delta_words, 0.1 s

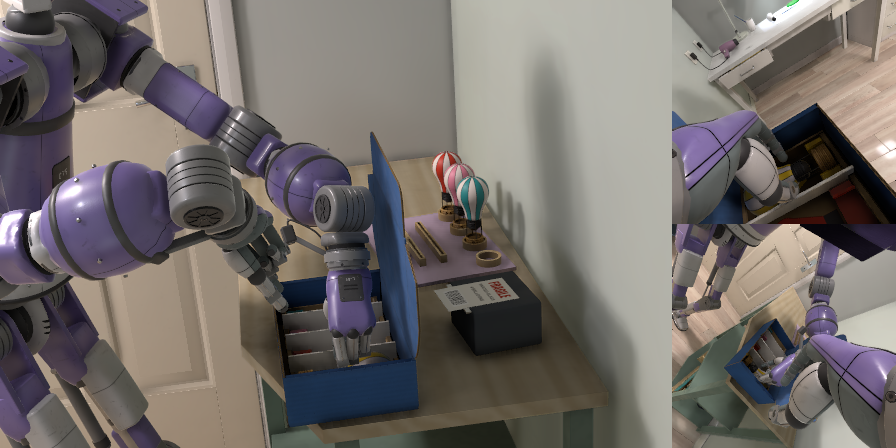R -120 545 1102, 42 91 6, -14 0 99, 18, tips 15 24 125, 15 70 126, 6 43 74, -10 40 66. L -60 754 1281, -11 98 14, -12 -15 98, 18, tips 15 -24 124, 15 -70 125, 6 -44 69, -10 -41 62. Base. Camera 815, -3 39 92, 100 9 0

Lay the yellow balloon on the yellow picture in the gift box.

R right 0 close 1t500500500i500500500m500499500r500500500 L up 3 open 2t501502500i500500500m500500500r500500500 B500500500
